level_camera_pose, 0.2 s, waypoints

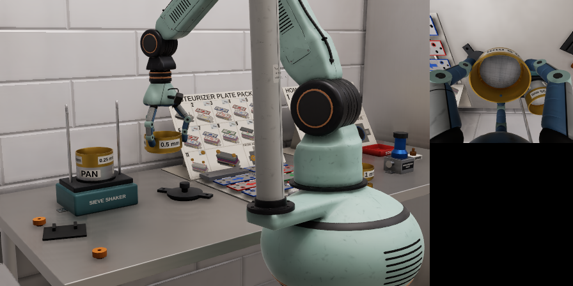R -142 265 1389, 1 100 0, -100 1 -10, 94, tips 0 -57 147, 46 26 147, -48 27 147. Base. Camera 460, 0 20 98, 100 0 0
R465566597501600500400501490094t500500500i500500500m500500500 B500500500

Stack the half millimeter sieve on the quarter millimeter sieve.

R454564589501600500400501490079t498525497i469486493m540478489
